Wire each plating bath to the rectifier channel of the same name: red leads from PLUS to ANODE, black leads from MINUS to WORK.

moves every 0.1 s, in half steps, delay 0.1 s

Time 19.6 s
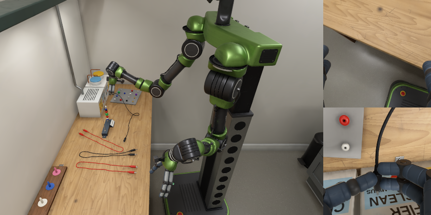C535 R409716597489598484509485402001t500491625i512509628m488509630e499680564 L501700395458585468463516591126t500575645i512426647m488426647e577693455

R493556497
R491546496
R493530497
hold
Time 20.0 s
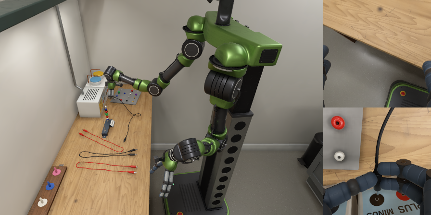C535 R408725597494598481510482402001t500491625i512509628m488509630e495678565 L501700395458585468463516591126t500575645i512426647m488426647e577693455

hold
hold
hold
hold
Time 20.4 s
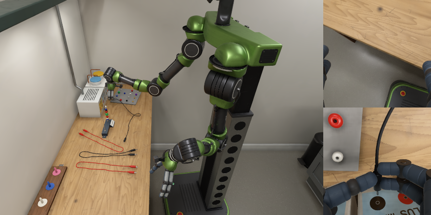C535 R407726597494598482510482402001t500491625i512509628m488509630e495678565 L501700395458585468463516591126t500575645i512426647m488426647e577693455

R500496500
R493496501499498502500
R484494501
R481494502
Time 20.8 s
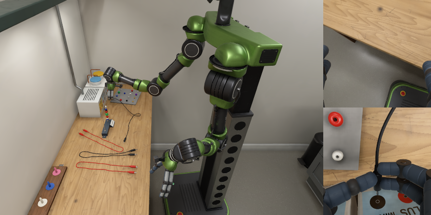C535 R407726597493598481510482402001t500491625i512509628m488509630e495677565 L501700395458585468463516591126t500575645i512426647m488426647e577693455

R480494500
R483496499
R486496498
R492498498502500501500
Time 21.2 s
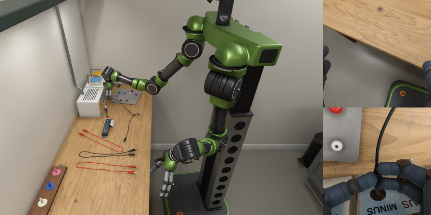C535 R403726597493598481511482402001t500491625i512509628m488510630e491675566 L501700395458585468463516591126t500575645i512426647m488426647e577693455

hold
hold
hold
R487496499
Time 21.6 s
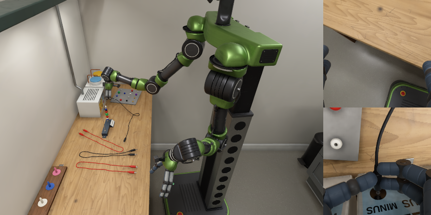C535 R403726597493598482511482402001t500491625i512509628m488510630e491675566 L501700395458585468463516591126t500575645i512426647m488426647e577693455

R478496499
R472496498
R470496497
hold
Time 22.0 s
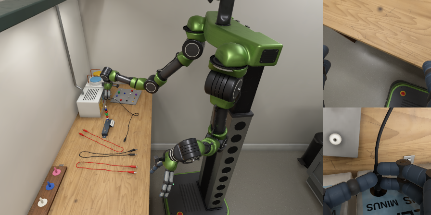C535 R401726597494598482510482402001t500492625i512509628m488510630e489673566 L502700395458585468463516591126t500575645i512426647m488426647e577693455

R478496499
hold
hold
hold
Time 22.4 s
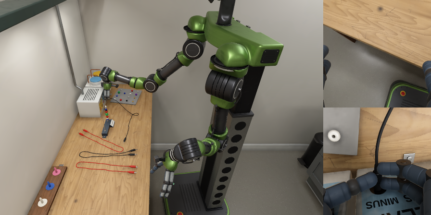C535 R400726597493598482510482402001t500492625i512509629m488510630e488672566 L502700395458585468463516591126t500575645i512426647m488426647e577693455

R496494500
R504494500
R506494501
hold
hold
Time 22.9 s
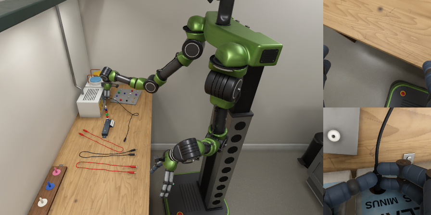C535 R400726597493598482511483402001t500491625i512509629m488510630e489673566 L501700395458585468463516591126t500575645i512426647m488426647e577693455

hold
R503496499i500483489
Rt500513490i500489493m500486490
Rt500499499i500501499m500500497
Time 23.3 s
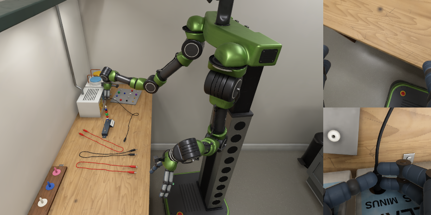C535 R400726597493598482511483402001t500491625i512509629m488510630e489673566 L501700395458585468463516591126t500575645i512426647m488426647e577693455

Rt500489504i500510502m500509500
Rt500487505i500512502m500511501
Rt500486505i500512502m500512501
Rt500494502i500506501m500506501
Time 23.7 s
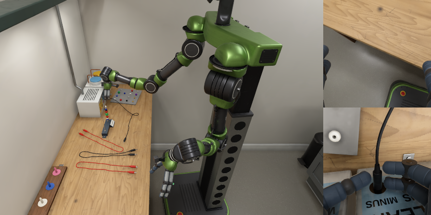C535 R400725597493598482511483402018t500482629i512517630m488517630e489673566 L501700395458585468463516591126t500575645i512426647m488426647e577693455

Rt500499500i500501500m500501500
Rm500499500
hold
R503494499
R510476502
R522456505501498503500
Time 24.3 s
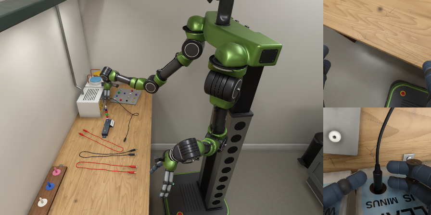C535 R400725597493598482511483402025t500479630i512520631m488520631e489673566 L501700395458585468463516591126t500575645i512426647m488426647e577693455

R545438503514488513500
R567434489529476524500
R577446452539464531500
R578462410541456530500
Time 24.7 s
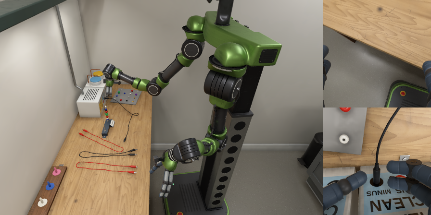C535 R407716597486598490519493402025t500479630i512520631m488520631e502683561 L501700395458585468463516591126t500575645i512426647m488426647e577693455

R571480383536452523500
R562492368529448513500
R555498365519450506500
R551500365511452501500
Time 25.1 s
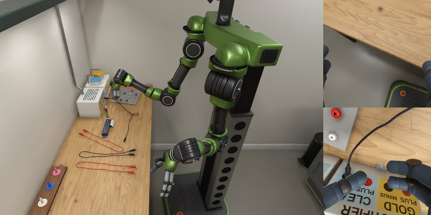C535 R418713579474597504544515412025t500479630i512520631m488520631e522692551 L501700395458585468463516591126t500575645i512426647m488426647e577693455

R551498365505456498500
R551498365502458495500
R553498366502456495500
R553500366501454494500
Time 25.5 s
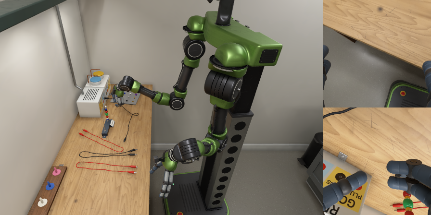C535 R426713557475597502565518426025t500479630i512520631m488520631e532694548 L501700395458585468463516591126t500575645i512426647m488426647e577693455

R552500367501454494500
R550502367502452492500
R549508368502452492500
R549516368501450489500
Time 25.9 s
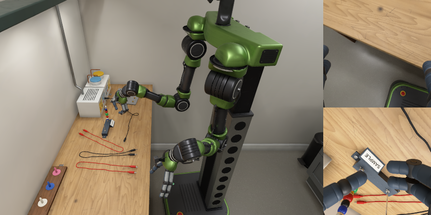C535 R434713534479598497583517447025t500479630i512520631m488520631e538695546 L501700395458585468463516591126t500575645i512426647m488426647e577693455

R548526370498450486500
R547534372495450482500
R545542378493452481500
R543548386493454481500
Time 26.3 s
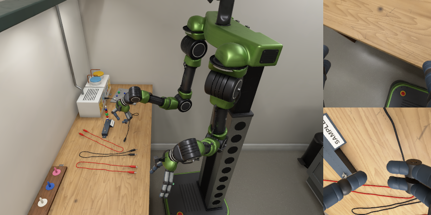C535 R442718513488599492596509472025t500479630i512520631m488520631e539695545 L501700395458585468463516591126t500575645i512426647m488426647e577693455

R536544407494462484500
R527536431496472489500
R516522461496482494500
hold
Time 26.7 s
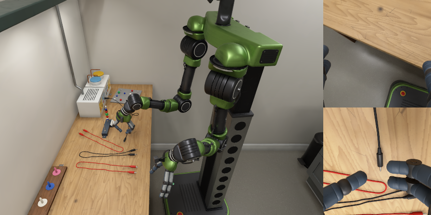C535 R447725497498599489600501493025t500479630i512520631m488520631e538695543 L501700394458585468463516591126t500575645i512426647m488426647e577693455

hold
R502498501500500500500
R502498501
hold
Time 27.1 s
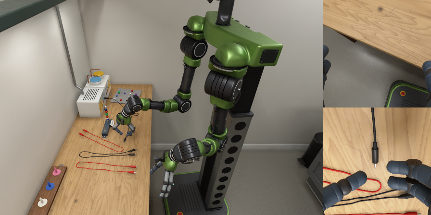C535 R448725496500599488600500495025t500479630i512520631m488520631e538695543 L501700395458585468463516591126t500575645i512426647m488426647e577693455

hold
R501520507500506500500
R500540513500514500500
R501556516500516500500
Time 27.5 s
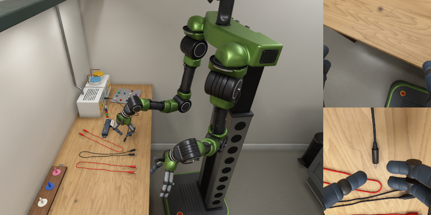C535 R448728497499599488600500492025t500479630i512520631m488520631e538695544 L501700394458585468463516591126t500575645i512426647m488426647e577693455

R502556514500512500500
R502552510
R502544505500504500500
R501530503
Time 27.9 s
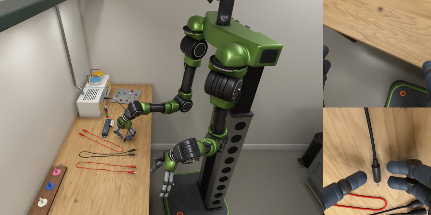C535 R448737498499599488599499487025t500479630i512520631m488520631e540695545 L501700395458585468463516591126t500575645i512426647m488426647e577693455

hold
hold
R504508502
hold
hold
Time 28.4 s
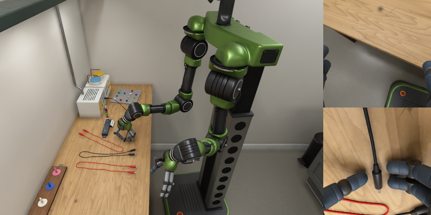C535 R448738498498599488599500486023t500480628i512520630m488520631e540695545 L501700394458585468463516591126t500575645i512426647m488426647e577693455

Rt500504501i500496501m500495500
hold
Ri500496501m500495500
Rt500504501i500496501m500495500
Rt500504501i500496501m500495500
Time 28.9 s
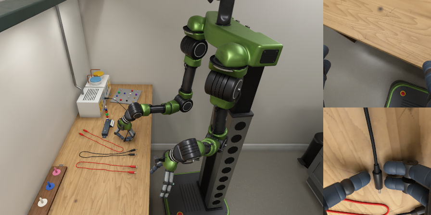C535 R447738498498599488599500486015t500484628i512515630m488515631e540695545 L501700394458585468463516591126t500575645i512426647m488426647e577693455

Ri500496501m500495500
Rt500504501i500496501m500495500
Rt500504501i500496501m500498500
Rt500498501i500496501m500501500
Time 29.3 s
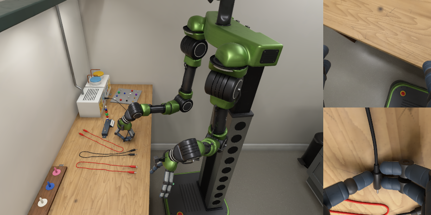C535 R447738498498599488599500486006t500488629i512511630m488511631e540695545 L501700394458585468463516591126t500575645i512426647m488426647e577693455

Rt500499500i500500501m500499499
Rt500509494i500493496m500490495
Rt500519487i500487492m500483490
R502506501t500524480i500482488m500479486
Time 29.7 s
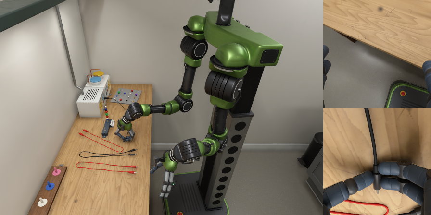C535 R448738498499599488599500486003t500490627i512509629m488510630e540695545 L501700394458585468463516591126t500575645i512426647m488426647e577693455

Rt500521483
R502500501t500518486i500484490m500481488
R502494501
R502486501i500483490m500481487
